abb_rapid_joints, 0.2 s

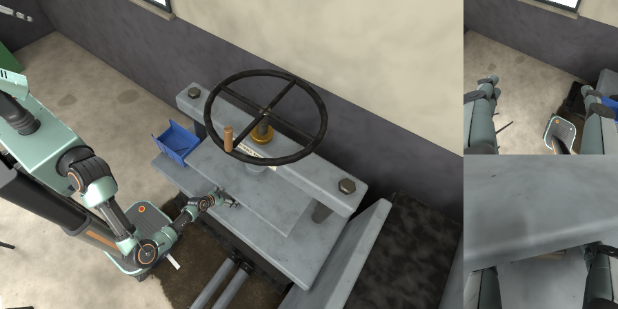R joints -27 46 97 6 -22 135, 459 -496 24, 76 -15 -63, -19 -98 1, 126, tips 0 -76 146, 12 73 146, -12 74 147. L joints 52 126 113 -67 97 -54, 302 485 682, 57 29 -77, 41 -91 -4, 126, tips 0 75 145, 12 -74 147, -12 -74 147. Torso joints 832. Camera 65 -825 1247, 41 33 -85, 62 -78 0
T_ROB_R: MoveAbsJ [-27.1,45.7,97.2,6.5,-22.3,135.1], vmax, fine, tool0;
T_ROB_R: g_MoveTo 126.1;
T_ROB_R: Set_thumb [0.0,-75.5,145.9];
T_ROB_R: Set_index [11.5,73.5,146.2];
T_ROB_R: Set_middle [-11.5,73.9,146.9];
T_ROB_L: MoveAbsJ [52.3,126.0,113.5,-66.9,97.0,-54.4], vmax, fine, tool0;
T_ROB_L: g_MoveTo 126.1;
T_ROB_L: Set_thumb [0.0,75.1,145.4];
T_ROB_L: Set_index [11.5,-74.1,146.5];
T_ROB_L: Set_middle [-11.5,-74.1,146.5];
Set_torso [832.4];

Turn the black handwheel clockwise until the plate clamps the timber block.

T_ROB_R: MoveAbsJ [-34.7,49.7,101.3,-6.1,-21.2,152.0], vmax, fine, tool0;
T_ROB_R: g_MoveTo 110.2;
T_ROB_R: Set_thumb [0.0,-63.5,145.9];
T_ROB_R: Set_index [11.5,60.5,147.2];
T_ROB_R: Set_middle [-11.5,61.9,147.0];
T_ROB_L: MoveAbsJ [52.5,125.9,113.5,-66.9,97.1,-54.4], vmax, fine, tool0;
